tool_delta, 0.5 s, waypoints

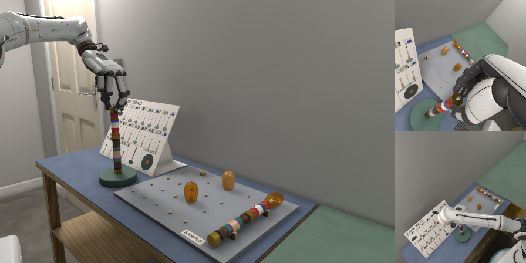R -298 143 974, 0 100 -1, 87 -1 -49, 28, tips 21 42 177, 34 91 178, 8 91 179, -14 61 79, -31 60 72. Base. Camera 429, 0 24 97, 100 0 0

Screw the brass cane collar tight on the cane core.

R499501501500500455514t500493500i500506500m500507499r500497512l501497508 B500500500
